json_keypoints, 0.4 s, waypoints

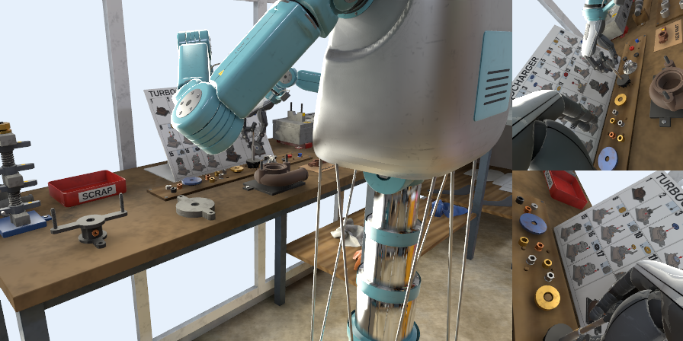R 540 -67 106, 0 0 -100, 78 63 0, 11, tips 15 28 124, 15 65 125, 6 44 74. L 411 201 201, 0 0 -100, -69 72 0, 96, tips 15 12 123, 21 -106 124, 4 -106 125. Base. Camera -413 838 406, 69 -66 -30, -69 -72 0
{"right": {"points": [539.9, -67.0, 226.5, 527.6, -77.1, 106.5, 551.8, -57.5, 106.4], "thumb": [15.0, 28.3, 124.1], "index": [15.4, 65.0, 125.1], "middle": [6.3, 43.8, 74.0]}, "left": {"points": [410.4, 200.8, 320.6, 370.4, 243.0, 200.7, 450.9, 159.4, 200.6], "thumb": [15.2, 12.0, 123.1], "index": [21.2, -105.7, 124.2], "middle": [4.1, -106.2, 125.3]}, "base": [0.0, 0.0, 0.000]}

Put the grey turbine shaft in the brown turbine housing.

{"right": {"points": [538.6, -67.3, 204.1, 526.4, -77.2, 84.2, 550.4, -57.8, 84.1], "thumb": [14.9, 29.6, 124.1], "index": [15.3, 64.4, 125.1], "middle": [6.2, 43.7, 74.1]}, "left": {"points": [410.4, 200.8, 320.7, 370.4, 243.0, 200.7, 450.9, 159.4, 200.6]}, "base": [-0.2, 0.0, 0.000]}
